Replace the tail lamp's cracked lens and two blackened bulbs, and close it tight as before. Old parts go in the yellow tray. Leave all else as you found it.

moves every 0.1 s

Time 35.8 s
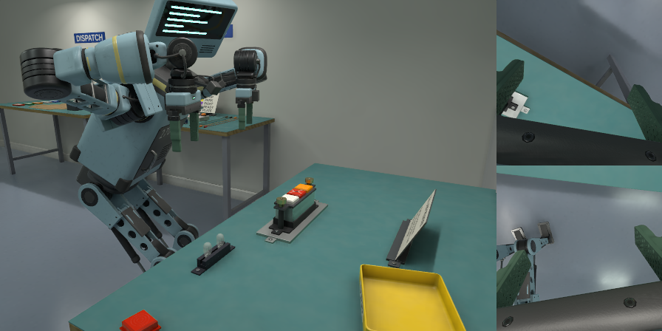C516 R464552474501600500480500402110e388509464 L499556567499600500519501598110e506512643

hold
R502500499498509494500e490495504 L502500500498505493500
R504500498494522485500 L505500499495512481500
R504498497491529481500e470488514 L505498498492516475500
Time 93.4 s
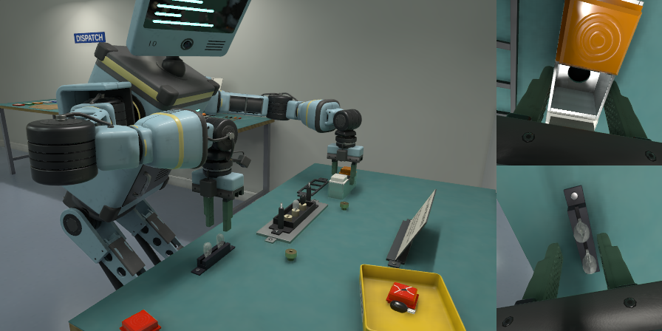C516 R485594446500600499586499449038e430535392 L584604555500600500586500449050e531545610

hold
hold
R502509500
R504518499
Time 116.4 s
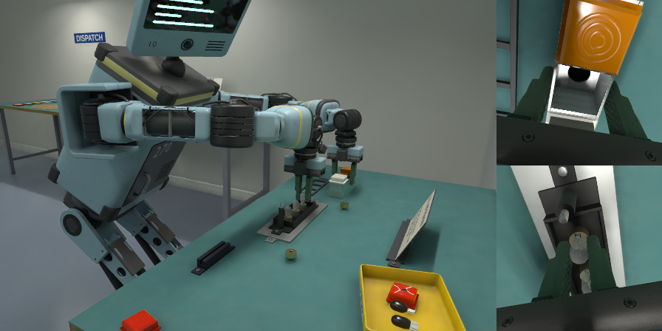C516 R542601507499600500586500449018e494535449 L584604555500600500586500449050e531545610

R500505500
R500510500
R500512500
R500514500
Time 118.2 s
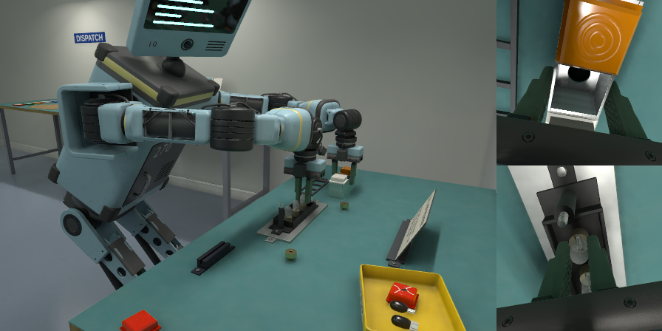C516 R542602507500600500586500449018e494536449 L584604555500600500586500449050e531545610

hold
hold
hold
R500498500e499495499 L500498500
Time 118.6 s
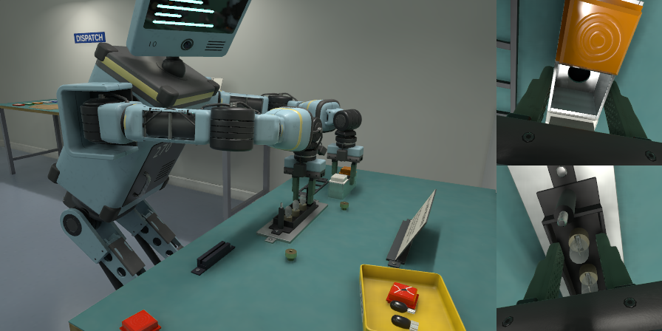C516 R542602507500600500586500449036e493536449 L584604555500600500586500449050e531545610

R500488500e500490500 L500488500
R499475499500500500534e499485498 L500474500
R494462493e494479488 L500458500
R488457484500501500500e490477479 L497449497
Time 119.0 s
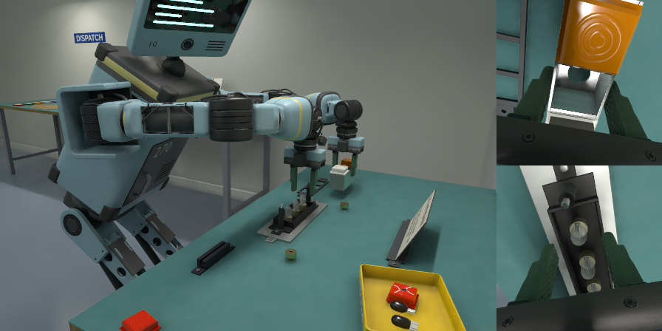C516 R541592506500600500586500448054e493530447 L584593555500600500586500449050e531540611

R478472469e484483466 L486457485
R469490456500502500500e476493453 L475471470
R466499450500503500500e470498449 L468485460
R465502449e465501450 L463496455
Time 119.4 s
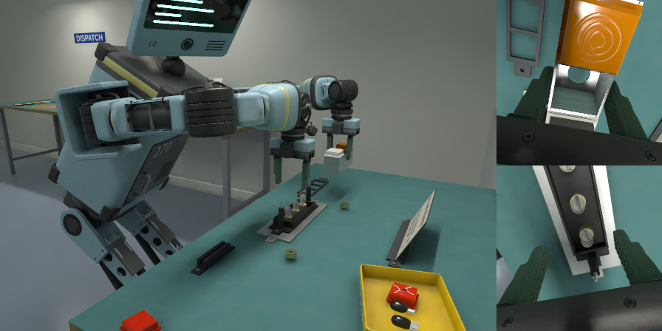C516 R529584489501600500584499446070e482525428 L575579543501600500586499449050e532534607

R465503450500502501500e462501454 L462501455
R465502451500502501500e459500457 L462500455
R464502450500502501500 L462500454
R464502450500503501500 L462500454
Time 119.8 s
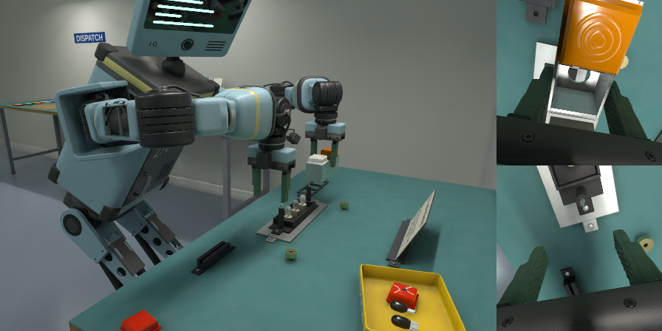C516 R516585470500600500583500444070e464526408 L560579525500600500586500449050e533534595

R465502450 L462500454e497497465
R465502450499502500500 L462501455e496496461
R465502451499503500500e444506476 L464505456e494500460
R464502450500503501500e441506483 L467513460e492507464
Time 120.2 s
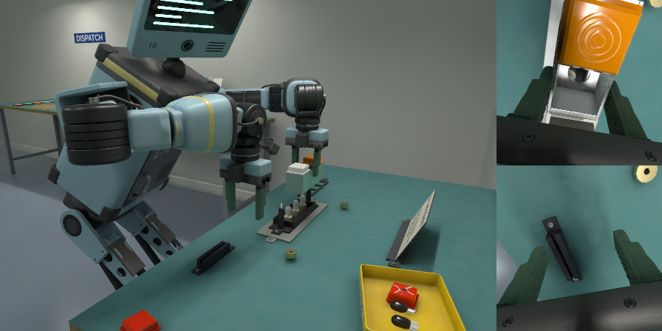C516 R500586447500600500580500441070e439529395 L543580505500600500586500449050e531534578

R465500450500502501500 L480523475e494513479
R464503451500502501500 L493536491e498519493
R464502452500502501500 L500532499e500516500
R464501451500502501500 L500519501
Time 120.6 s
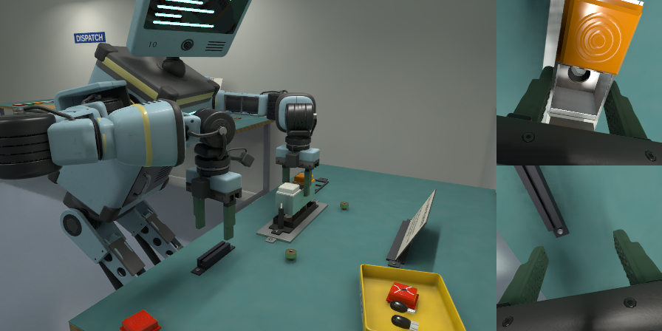C516 R483586423500600500578500438070e413533391 L536593495500600500586500449050e529540572

R464501450500502500500 L500508501
R464502451499503500500
R465501452499503501500
R465503452500502501500 L500499500
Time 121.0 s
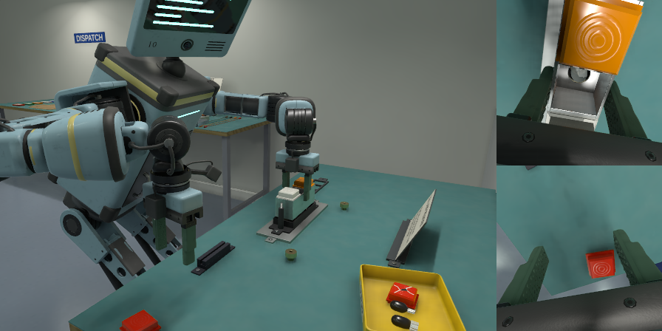C516 R467587401500600500576500435070e391537394 L536595496500600500586500449050e529541572

R467511455500502500500
R472521462500502500500e477508509 Le500499500
R484525478
R495524492
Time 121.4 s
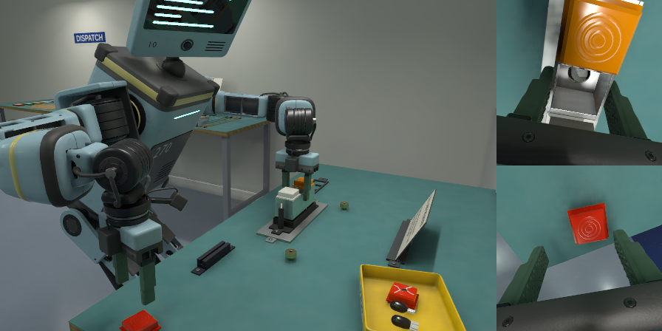C516 R456593385500600501574500433070e380540398 L536595496500600500586500449050e529541572

R500515499
hold
hold
hold
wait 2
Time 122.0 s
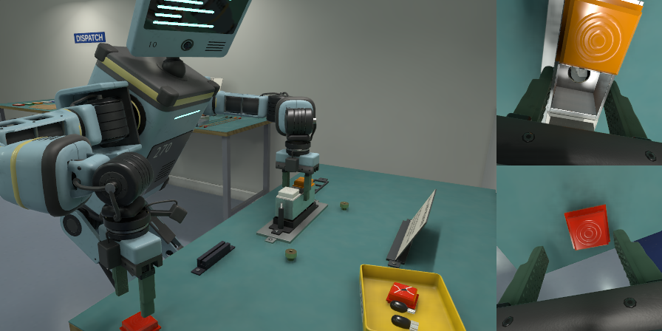C516 R456599384500600500574500433070e380540398 L536595496500600500586500449050e529541572

R501500501
hold
hold
hold
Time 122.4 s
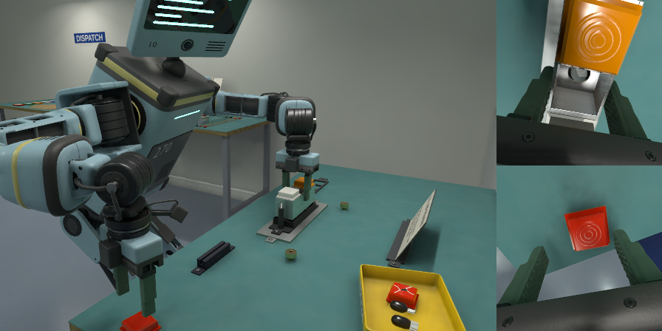C516 R456599384500600500574500433070e381540398 L536595496500600500586500449050e529541572

R504505496500501500500 L500504500
R507512492 L500507500
R505515494500501501500 L500506500
R501515498
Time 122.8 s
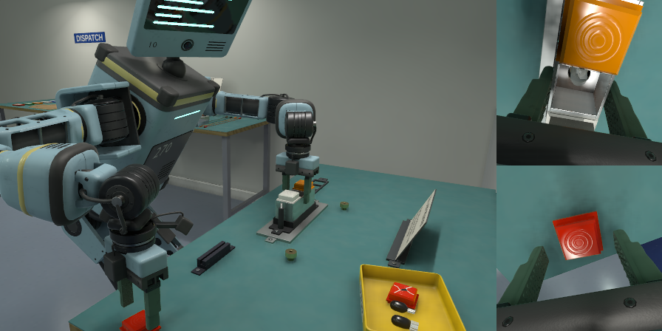C516 R458604382499600500573501432070e383539396 L536597496500600500586500449050e529542572

R500514500
R499514500
R500509500
hold
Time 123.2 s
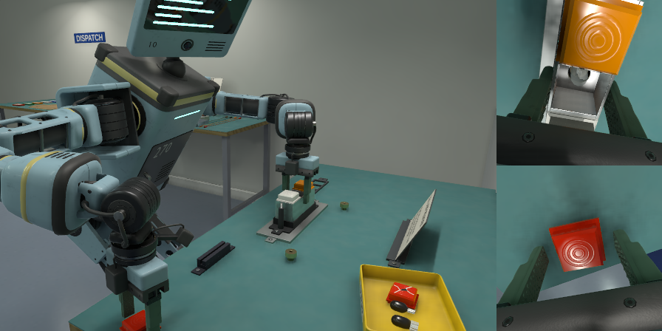C516 R458608382499600500573501432070e384539396 L536597496500600500586500449050e529542572

hold
R499499500499500499470
hold
R500500500500500500500
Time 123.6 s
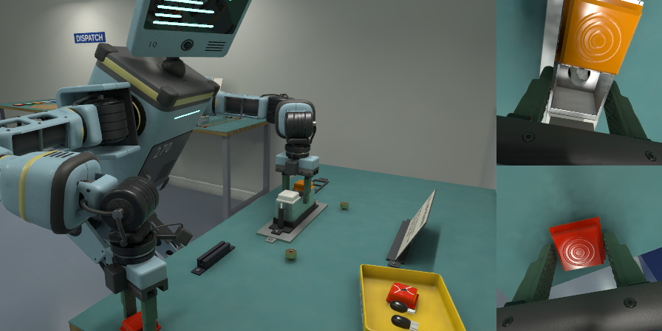C516 R458608382500600499573499432044e384539396 L536597496500600500586500449050e529542572

hold
hold
hold
R500500500500500500497 L500503500
L500506500
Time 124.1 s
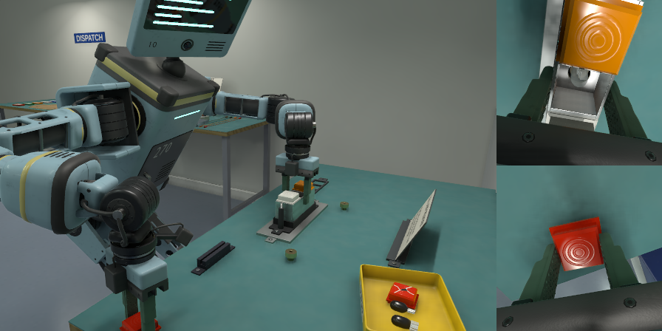C516 R458608382500600500573500432042e384539396 L536598496500600500586500449050e529543572

L500508500
L500507500
hold
hold
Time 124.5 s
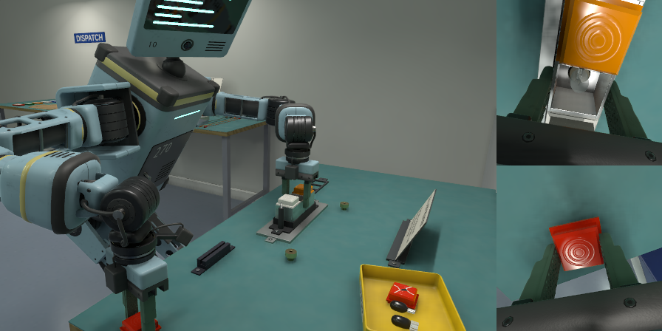C516 R458608382500600500573500432042e384539396 L536600496500600500586500449050e529544572

L500501500500500500518
hold
hold
hold
R500498500 L500498500
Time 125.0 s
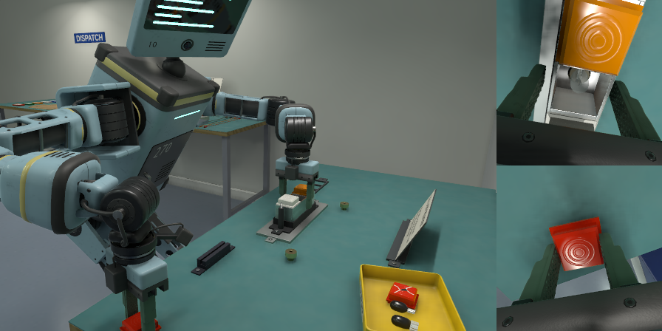C516 R458608382500600500573500432042e384539396 L536601496500600500586500449068e529544572

R500488500 L500488500
R501474500 L501476501500500500509
R501458501 L502464507
R503449505e502501501 L505459516
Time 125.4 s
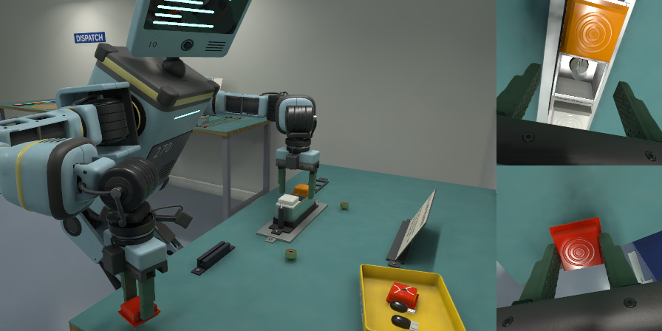C516 R458597382500600500573500432042e383538397 L537591497500600500586500449077e530540574

R513457520 L512472532
R525471535500498500500 L517491546e508494544
R533486545500497500500 L520502554e506500552
R536496549500497500500 L520504554e503502550
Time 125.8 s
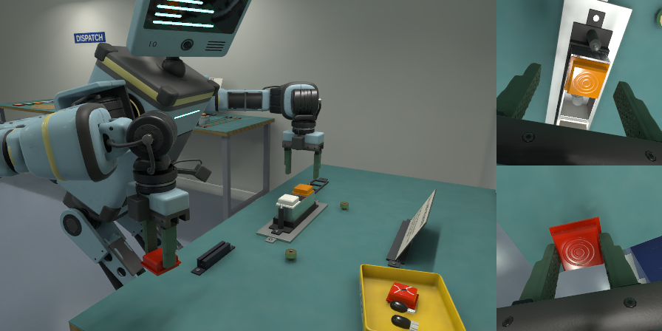C516 R467583396500600499575499434042e391537394 L543584515500600500586500449077e532536591

R535501550500497500500 L520505553e499503550
R535501550501497500500 L520505554
R536500550501497500500 L520504554
R535500550500498500500 L519505553
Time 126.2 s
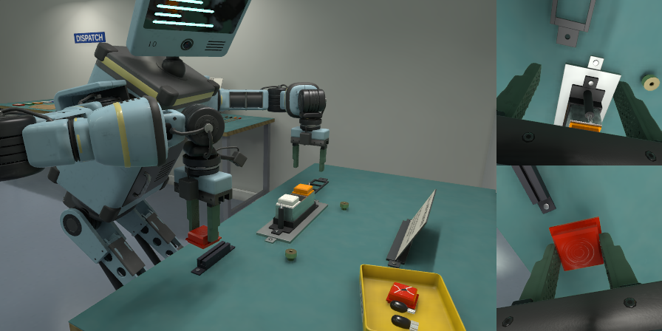C516 R483583418499600500578500437042e411533391 L552586539500600500586500449077e531538613

R535500550500498499500e555488503 L519505553501499500500e495502523
R536500550500497499500e557487508 L518509551e487501538
R536500550500497500500e558490513 L514523540e487506533
R535500550501497500500e559494518 L510536527499500500500
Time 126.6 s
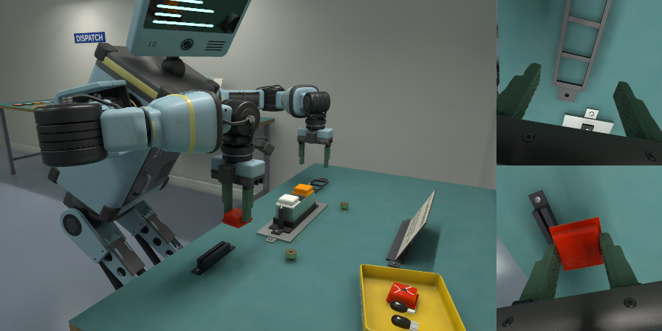C516 R498583441499600499580500440042e437528394 L559592561500600500587500450077e525540630

R535500550501497499500e555492522 L505535512
R535500550500497499500 L501527503
R535500550 L500514499
R535500550501498500500 L500504500
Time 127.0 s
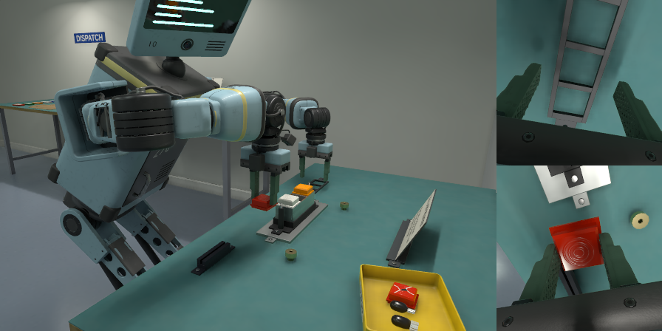C516 R513583463500600499582500443042e462525407 L560603564500600500586500450077e524545632

R534500550501497500500e545497537
R534500550500497499500e542495542 L500500500
R534500549500497499500
R532500547500497500500
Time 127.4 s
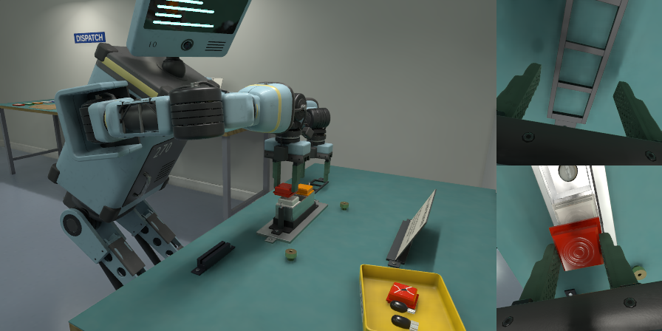C516 R528584485499600500585500447042e481525425 L560604564500600500587500450077e524545632

R524503535
R515506522500499499500
R507505509
hold
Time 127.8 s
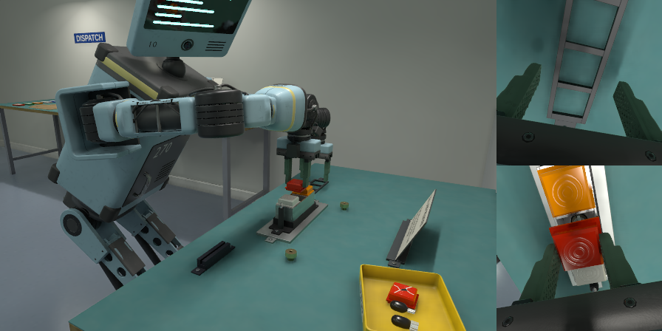C516 R536585497500600499586500448042e488527437 L560603564500600500587500450077e524545632

hold
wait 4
R500500499
hold
hold
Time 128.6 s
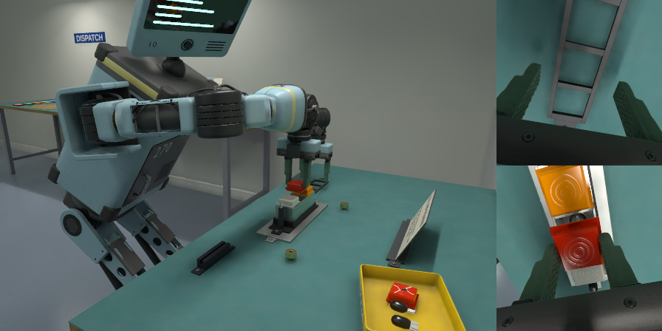C516 R536585496500600500586500448042e488527436 L560603564500600500587500450077e524545632

hold
R499508501500499500500 L500509500
R499515501 L500519500
R500515500e501504501 L500520500
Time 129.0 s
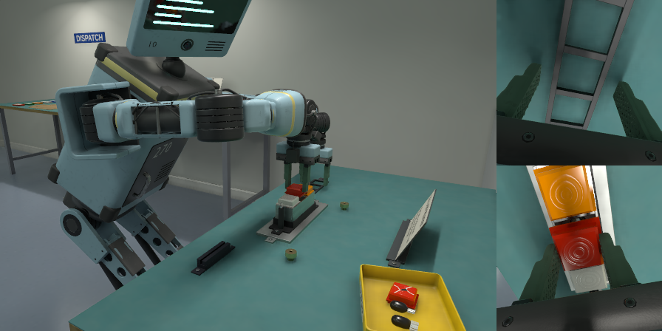C516 R535590496500600500586500449042e488529436 L560609564500600500587500450077e524547631

R500511500 L501515499
R499508501 L500508499
R499508500 L499503500
R500504500
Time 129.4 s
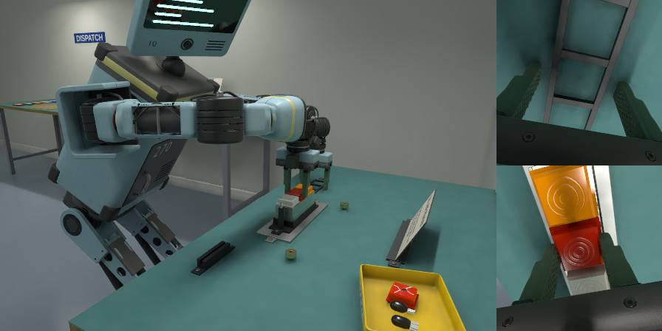C516 R535593496500600500586500449042e488530436 L560612564500600500587500450077e523548631

hold
R500502500 L500500500500500500476
hold
hold
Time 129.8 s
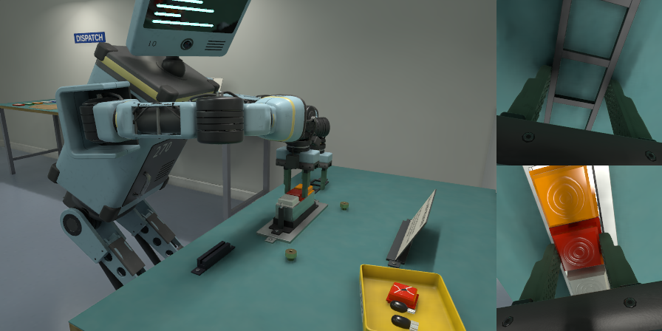C516 R535593496500600500586500449042e488530437 L560612564500600500587500450056e523548631

hold
hold
L500500500500500500496
hold
hold
R500502500500500500519
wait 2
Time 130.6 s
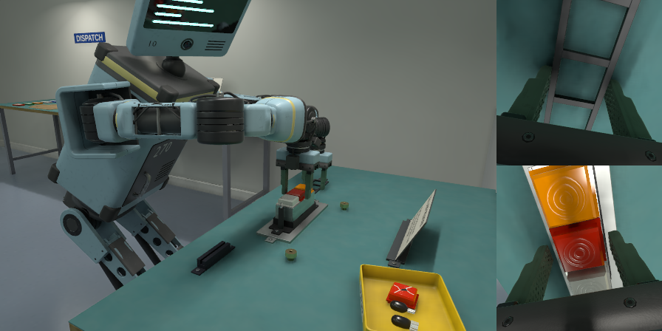C516 R535593496500600500586500449061e488530437 L560612564500600500586500450056e523548631

hold
R500494500 L500494500
R500484499 L500484500
R499477494500495500485 L500470500
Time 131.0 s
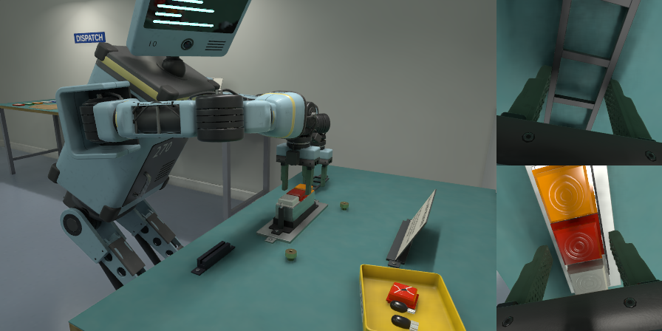C516 R535589496500600500587500450059e488529436 L560607564500600500587500450056e524547631

R497476485500485500500 L500458500
R496483475500472500500 L497454493
R495493465500460501500e485498475 L492460479e508482485
R494501459501454501500e481503473 L487473464e512485474
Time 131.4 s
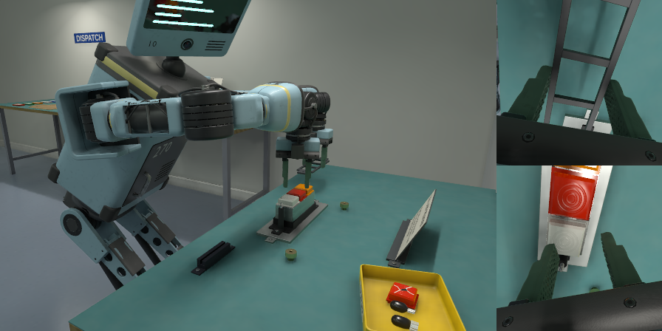C516 R533583484500600500600500496046e483526428 L558589557500600500587500450056e525540629

R493504457501452501500e479505471 L484488454e513493465
R492505457500452501500e478505472 L482497450e512499461
R493505458500452501500e478505475 L481500450e510500460
R493505459500453501500e479506478 L482501451
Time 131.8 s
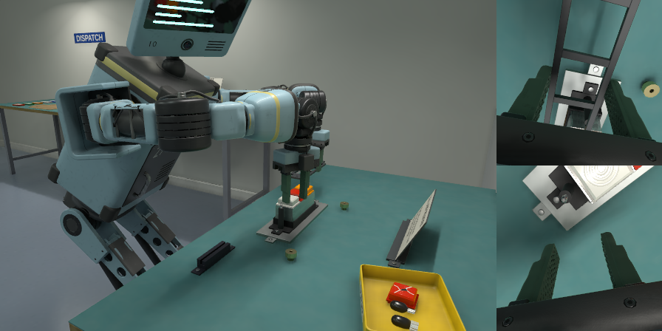C516 R530585465500600500577500563046e473528416 L550587536500600500587500450056e531538612

R493504459500453500500e478506479 L482500451
R493505459500453500500e477505480 L482500451500501500500
R493506461500454501500e480504484 L482499451
R493512466500458501500e483507487 L482501451
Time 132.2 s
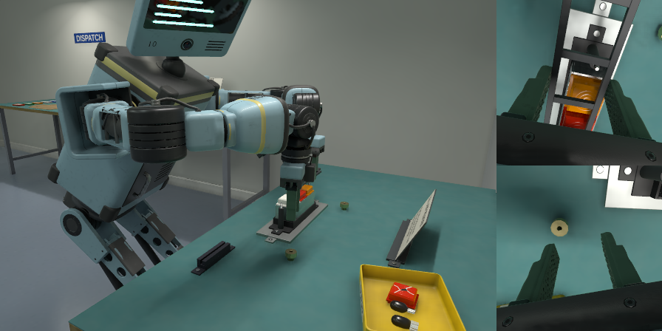C516 R528588447500600500518500598046e464531407 L542587514500600500586500449056e532538592

R496521474500469500500e485510489 L483500451
R497529482500482500500 L484501456
R499527492500492500500 L489503469
R500521498 L494505482
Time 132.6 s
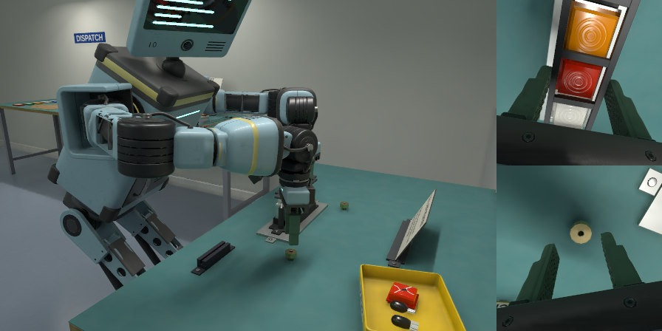C516 R527599441500600500494500600046e460536404 L537588497500600500586501449056e530538574

R500511501 L497505493
R500503501
hold
hold
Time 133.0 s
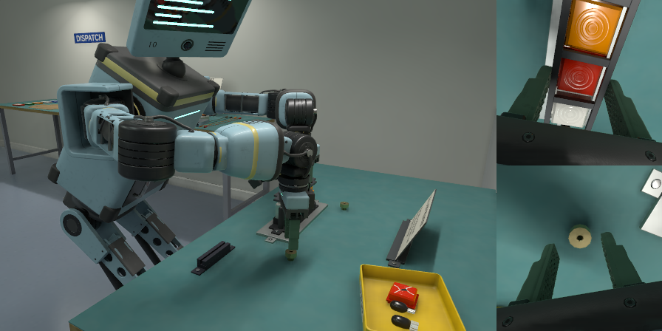C516 R527601441500600500494500600046e460537404 L536589496500600500586500449056e529539572

R500509501500497500500 L500504499
R500517501500495500500 L500508499500499500500
R500518500500496501500 L500509499
R501514500 L500508500
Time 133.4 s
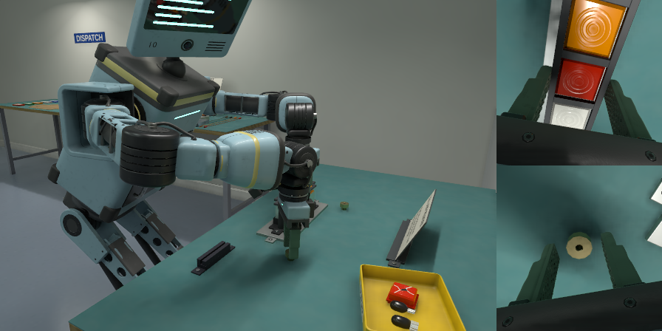C516 R527607441499600500489500599046e460540405 L536592495500600500587500450056e529540572

R501508501 L500508500
R500503500 L500507500
L500504500
hold
hold
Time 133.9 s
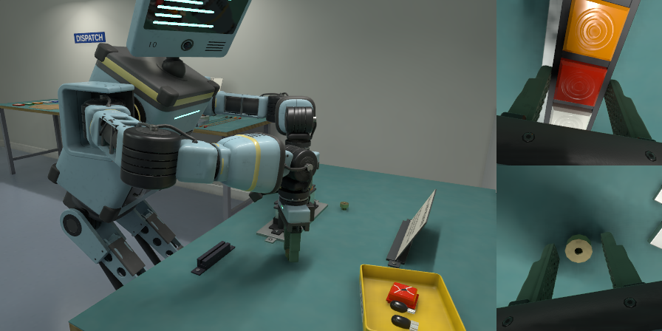C516 R527608441499600500489500599046e461541405 L536594495500600500587500450056e529542572

R500500500500500500475
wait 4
R500500500500500500494
hold
hold
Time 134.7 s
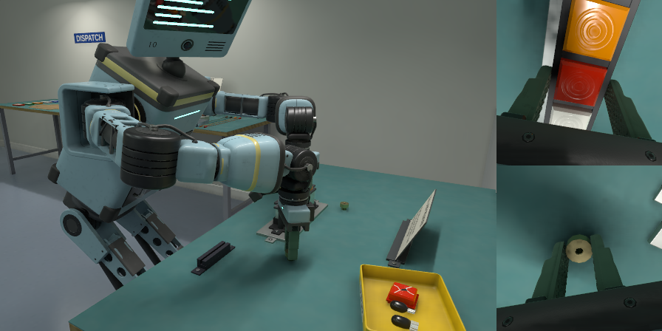C516 R527608441500600500489500599025e461541405 L536594495500600500587500450056e529542572

L500502500500500500519
hold
hold
hold
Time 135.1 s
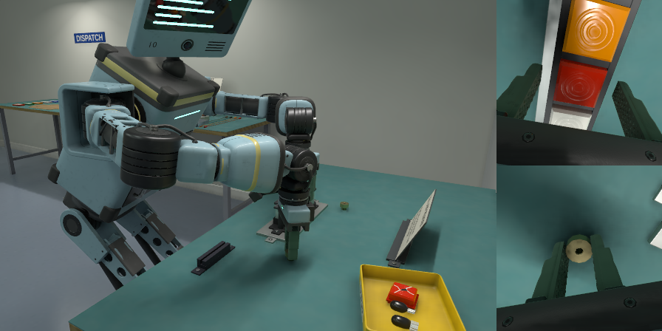C516 R527608441499600500489500599025e461541405 L536595495500600500587500450075e529542572

L500493500
L501483501
L504476502500496500471e501484501
L509476504500487500500
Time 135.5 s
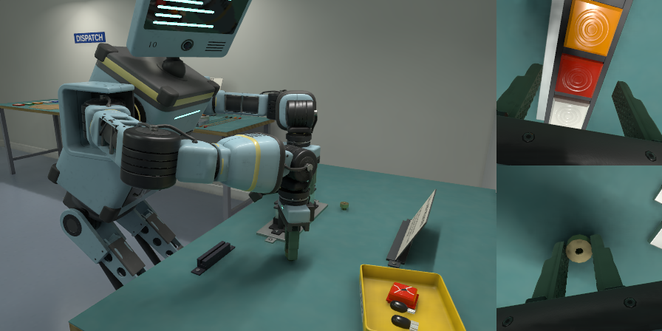C516 R527608441499600500489500599025e461541405 L537588496500600500588500452068e529538572

L513482506500474500500
L514491507500460500500
L516497508500452500500
L519501509500450500500e501500507
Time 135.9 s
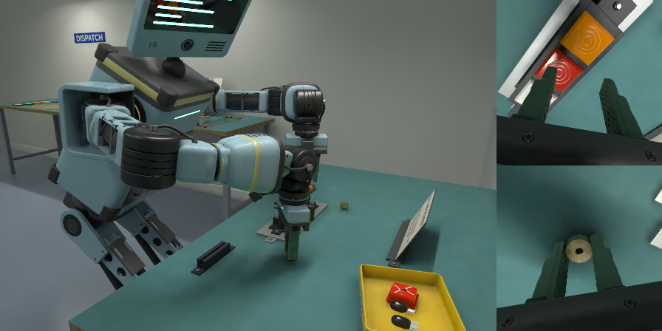C516 R527608441499600500489500599025e461541405 L542583498500600500600500496046e530536574

L521503509500449500500e501498506
L520503509500450500500e501500506
L520503509500450500500e501502505
L521503509499449499500e501503506
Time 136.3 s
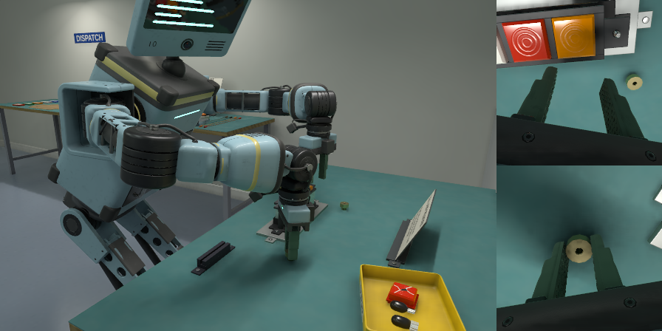C516 R527608441499600500489500599025e461541405 L552584503499600500568500574046e530536576

L521503510499449499500e502502504
L520503510500450500500e501500502
L520503509500449500500
L520502509499450500500
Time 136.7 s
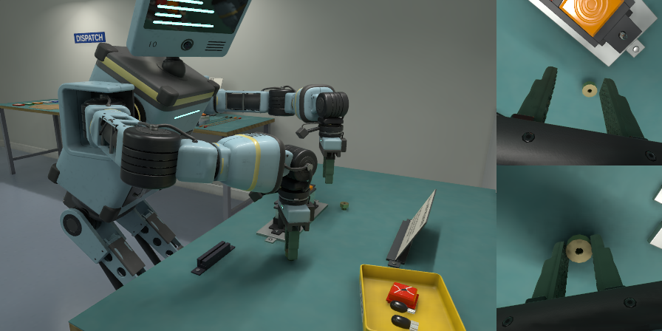C516 R527608441500600500489500599025e461541405 L561586508500600500496500600046e531537578

L520504510499450500500
L521504510500449500500e500500499
L519505508500449500500e500498497
L516506507500450499500
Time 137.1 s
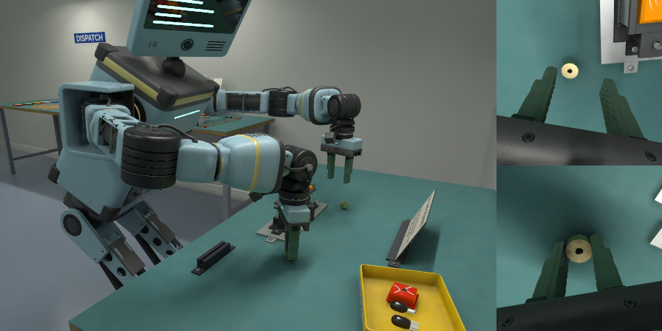C516 R527608441499600500489500599025e461541405 L570588512499600500427500568046e531537578

L514512506500459499500
L513521505500474500500
L509527504500487500500
L504527502
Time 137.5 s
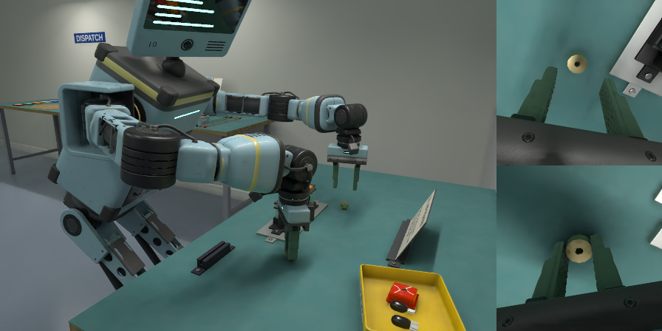C516 R527608441499600500489500599025e461541405 L575596514500600500405500530046e530542577

L501519501
L500508500
hold
hold
